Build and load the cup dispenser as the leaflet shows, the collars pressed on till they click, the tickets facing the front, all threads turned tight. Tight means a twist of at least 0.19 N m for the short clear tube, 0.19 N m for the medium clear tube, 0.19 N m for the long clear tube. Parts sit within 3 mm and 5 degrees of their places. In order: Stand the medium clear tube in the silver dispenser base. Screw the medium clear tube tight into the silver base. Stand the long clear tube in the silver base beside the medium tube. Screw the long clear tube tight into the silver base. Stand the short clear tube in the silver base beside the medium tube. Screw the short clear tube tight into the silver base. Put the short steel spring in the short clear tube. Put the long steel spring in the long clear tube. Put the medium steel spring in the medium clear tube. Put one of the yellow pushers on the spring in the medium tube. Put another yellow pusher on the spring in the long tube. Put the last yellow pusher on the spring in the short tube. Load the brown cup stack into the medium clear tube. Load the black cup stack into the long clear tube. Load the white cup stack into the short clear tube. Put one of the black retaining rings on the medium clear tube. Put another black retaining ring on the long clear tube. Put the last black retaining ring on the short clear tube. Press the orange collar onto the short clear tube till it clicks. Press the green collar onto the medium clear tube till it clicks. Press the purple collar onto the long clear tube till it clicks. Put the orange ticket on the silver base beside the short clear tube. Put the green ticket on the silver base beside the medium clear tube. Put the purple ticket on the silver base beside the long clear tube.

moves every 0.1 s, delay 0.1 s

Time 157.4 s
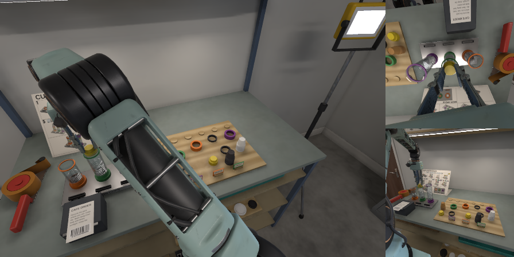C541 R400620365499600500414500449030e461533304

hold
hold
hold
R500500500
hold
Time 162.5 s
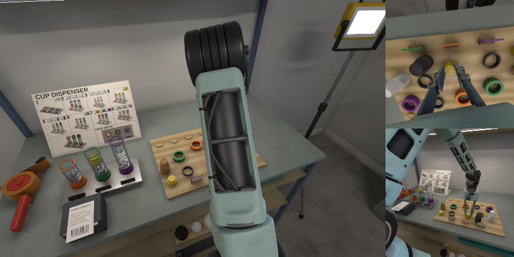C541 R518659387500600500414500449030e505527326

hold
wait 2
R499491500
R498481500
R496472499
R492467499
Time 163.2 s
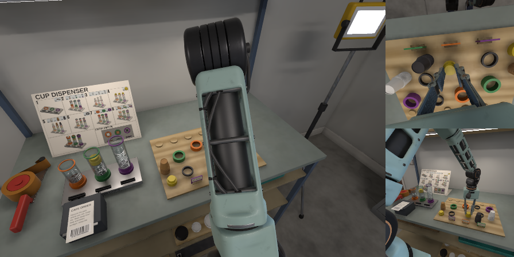C541 R517653387500600500414500449030e504523322

R484463498
R475462497
R466465496
R461470495
R457475494
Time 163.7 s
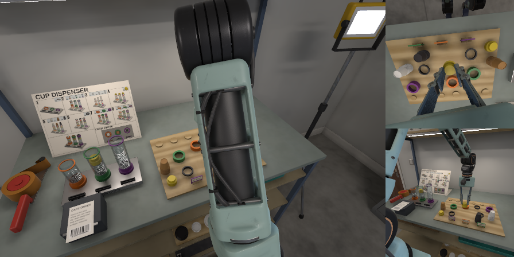C541 R505634386500600500414500449030e500516310

R454478494
R453480494
R452482494
R451482494
R452482494500500500500
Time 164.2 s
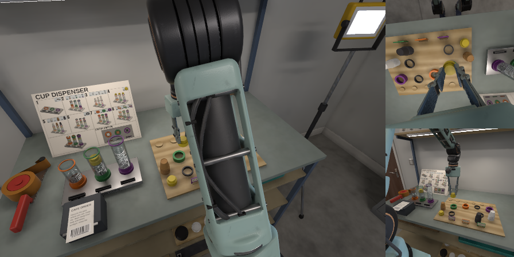C541 R479622382500600500414500449030e494514304

R452481494
R452482494
R453482494e482504496
R452482494
R453483494
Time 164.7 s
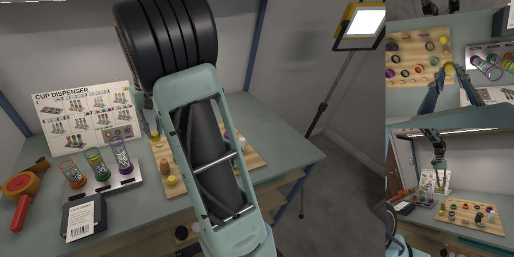C541 R453612378500600500414500449030e485516301

R454484494
R457486495
R461489495
R467493496
R472498497
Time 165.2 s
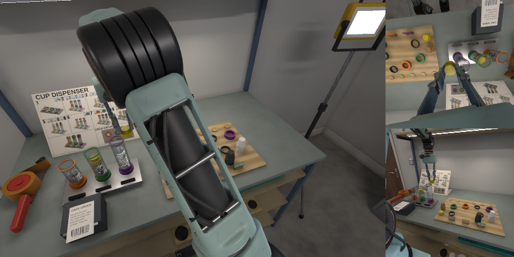C541 R429604375500600499414500449030e476521303

R480504498
R487508498
R494506499
hold
hold
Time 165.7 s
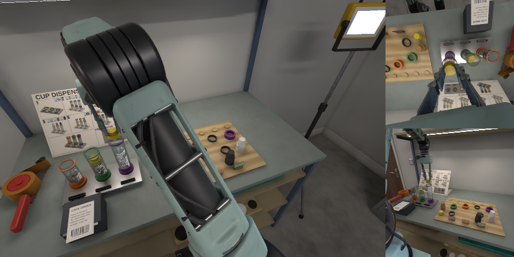C541 R422606374500600499414500449030e473524304

hold
hold
R501505501501500500500
R501510501
R500509500
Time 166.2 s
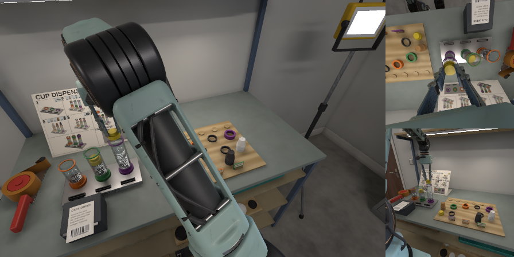C541 R422608374500600500414500449030e473523304

R500507500
hold
hold
hold
R500507500
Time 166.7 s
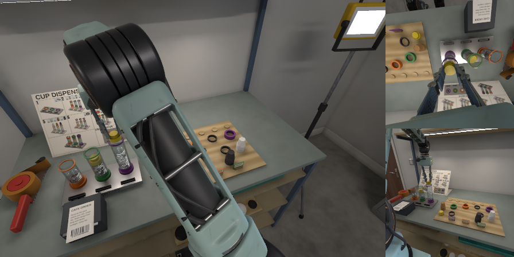C541 R422610374500600500414500449030e473524304

R500514499500500500516
R500512499
hold
R500500500
hold
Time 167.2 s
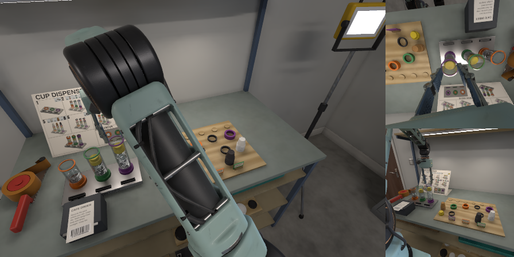C541 R422614374500600500414500449046e472524304

hold
R505490499
R511482497
R524491493501501501500
R535509490502502501500
R541523489503502501500
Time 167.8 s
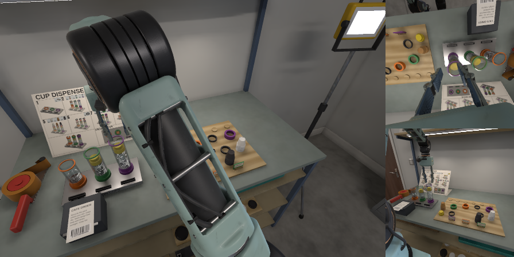C541 R431612372499600502413500450046e479518299

R543530488503502502500
R543532487503502502500
R542531487503502501500
R543532488503503501500
R542532488503503501500
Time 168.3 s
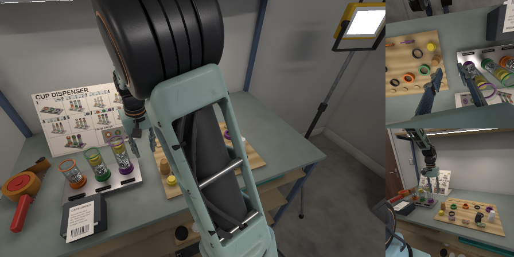C541 R455629365496600508411500454046e490511293

R538531489502502501500
R533529490502502501500
R526526493502501501500
R520524494
R512521496
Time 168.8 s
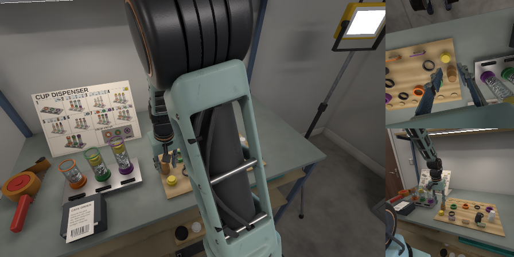C541 R472645361494599512410500456046e494510296

R506517498
R503510500
R501503500500501500500
hold
hold
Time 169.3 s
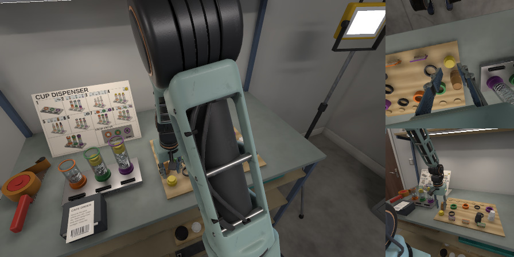C541 R473649360494599512410500457046e493511298

R499508500
R499515499
R500517499
R500515500
R500513500
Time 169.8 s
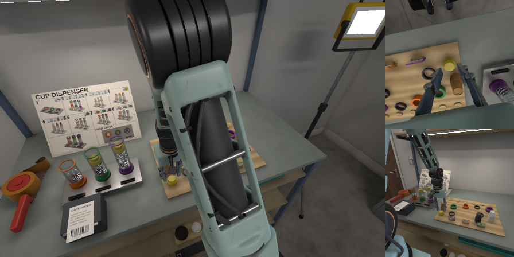C541 R473656360494599512410500457046e491514303

R499509500
R500504500
R500501500
hold
R500500500501500500475
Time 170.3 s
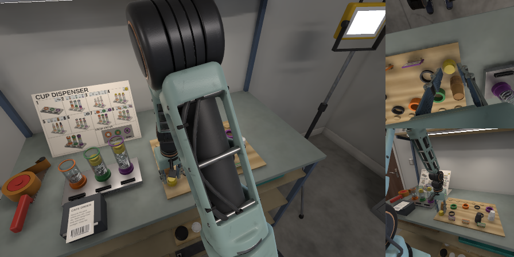C541 R473659360494599512410500457046e490516305

hold
hold
hold
hold
hold
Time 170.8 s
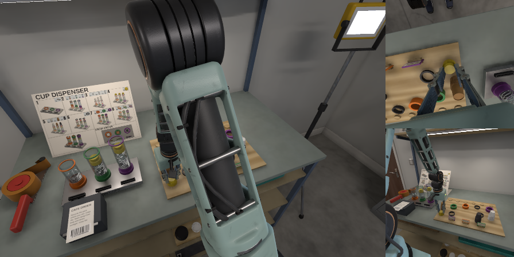C541 R473659360494599513410500457030e490515305

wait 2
R499491499
R497482497e500492484
R492476492e500489477
R485474487e501489473
R477474480
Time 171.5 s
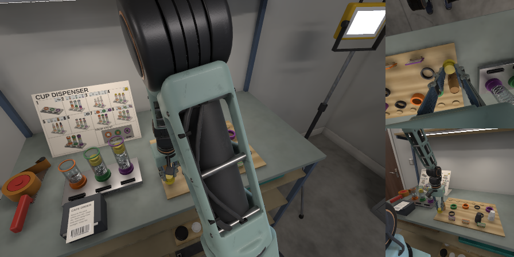C541 R469649357494599513410500457030e491511295

R470476474
R466478471
R463481470
R461483472
R458483476
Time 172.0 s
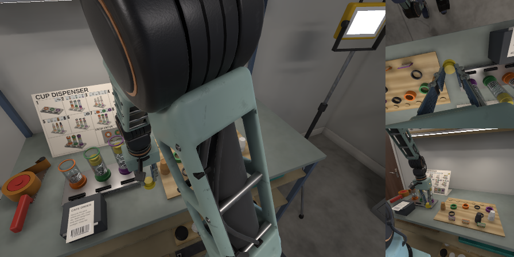C541 R451637341494599514410501457030e492506281

R455483483
R453483490
R451484498
R451485504
R451485510
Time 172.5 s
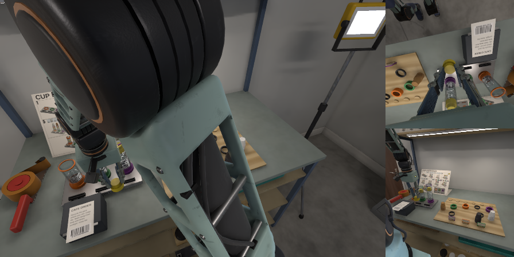C541 R425628337494599513410500457030e483509279

R452486514
R453487518
R454488521
R455489522
R456490523
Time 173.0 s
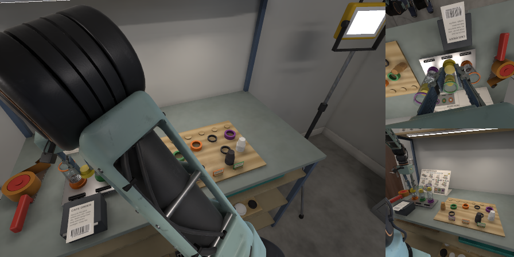C541 R399621346494599512410500457030e467520286

R459492521
R464494518
R469497515
R474501513
R481506510
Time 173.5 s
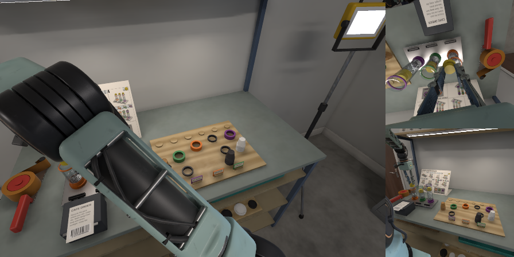C541 R381619355494599512410500457030e454534295

R488508506
R494506503
hold
hold
hold
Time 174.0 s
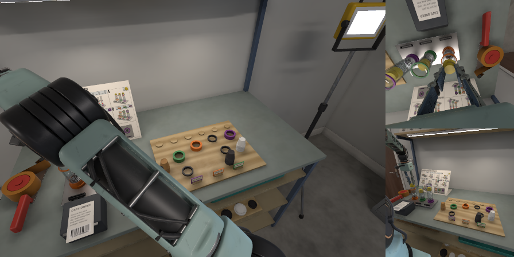C541 R377621357493599513410499457030e452538296

R500505498
R500510497
R501510498
R500506500
R500503500
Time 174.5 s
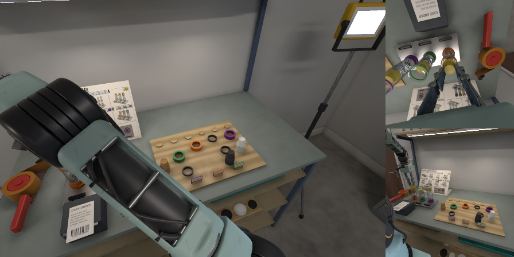C541 R377625356493599513410500457030e452538296

hold
hold
hold
R500507500
R500513500500500500516e495505497
R500511500e496504497
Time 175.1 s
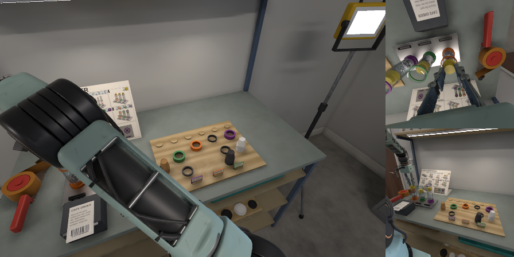C541 R378627356494599512410500457030e451539296

Re499501499
hold
hold
hold
R502488500
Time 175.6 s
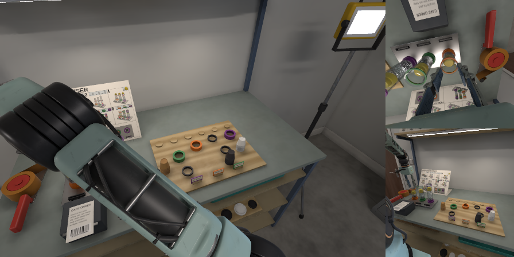C541 R378628356493599513410499457046e450539295

R505476500
R513468499499500500503
R523469497499500499500
R537477496498500499500
R549489494498500499500
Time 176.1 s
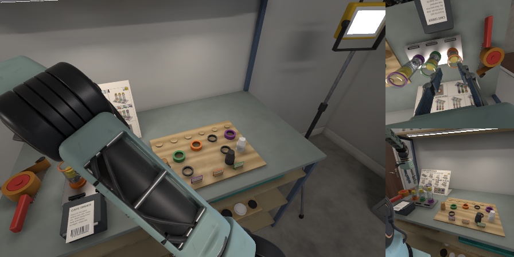C541 R388614355494599511410499457049e459529293

R554500495498500498500
R554508495497500498500
R553512497497500498500
R553513501497500498500
R552513505497500498500
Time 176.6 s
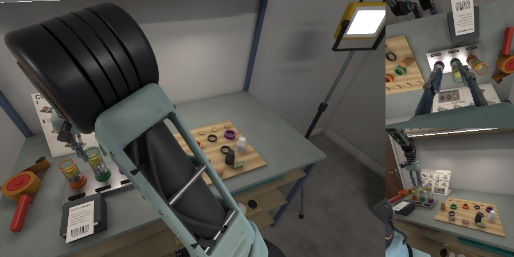C541 R417618354496600507410499457049e476515289

R551514509497500498500
R550514513498500498500
R549514517498500498500
R548515522497500498500
R545515524
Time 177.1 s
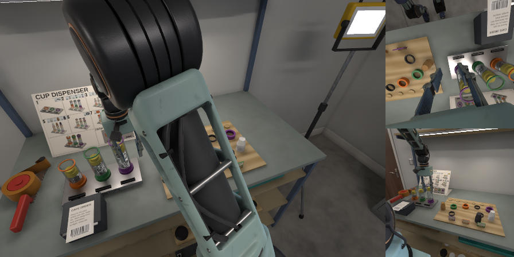C541 R444626362498600503410500457049e484513294

R540515523498500499500e502505516
R536515520
R528515517499500499500
R523516514
R515516510
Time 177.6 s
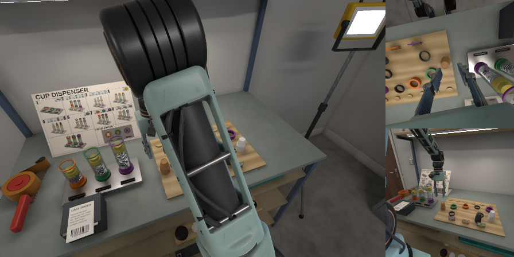C541 R462635373499600500410499456049e485516303

R509515505
R504508502
hold
R500500500
hold
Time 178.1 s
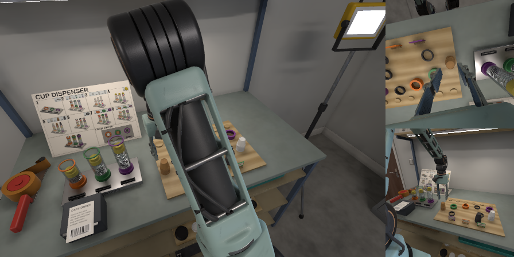C541 R465639374500600500410500457049e485518305

R500502500
R499510499
R499519499
R499523500
R500521500
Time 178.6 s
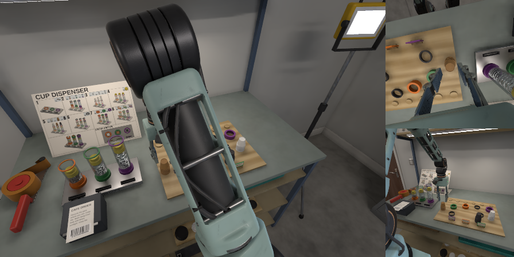C541 R464646374500600500410500457049e483520308

R500517499
R500513499
hold
R500502500
R500500500500500499477
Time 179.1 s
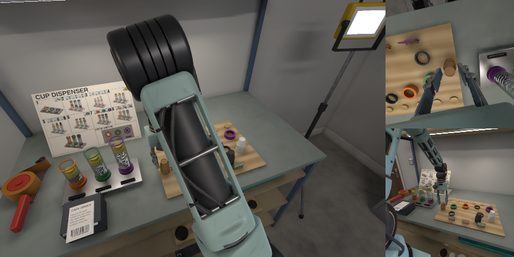C541 R464651374500600500410500457049e482522311

hold
R500500500500500500500
hold
hold
hold
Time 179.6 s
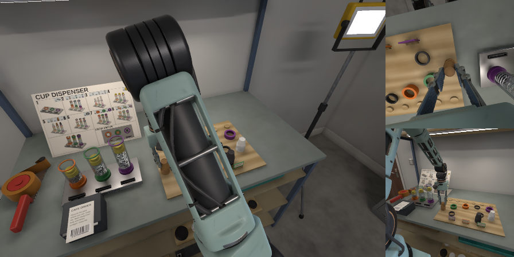C541 R464651374500600500410500457032e482523311

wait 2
R499491499
R498481497
R495474491
R490471484
R485470476500499500500
